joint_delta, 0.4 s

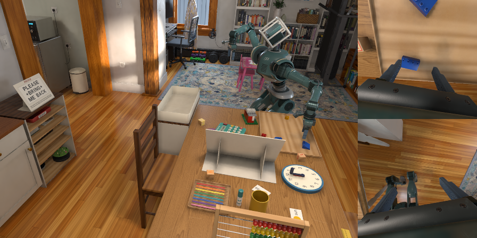R joints -7 129 31 123 -47 84 -136, 321 -266 1055, 0 0 -100, 0 -100 0, 110. L joints 101 113 -102 61 -93 87 -80, 120 766 829, -1 -1 -100, -49 -87 1, 78. Torso joints 305. Base. Camera 1164 2108 1768, -13 -86 -49, -99 14 1

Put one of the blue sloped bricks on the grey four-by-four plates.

R499500499501499499501500 L529454403365551437394500 B500500500
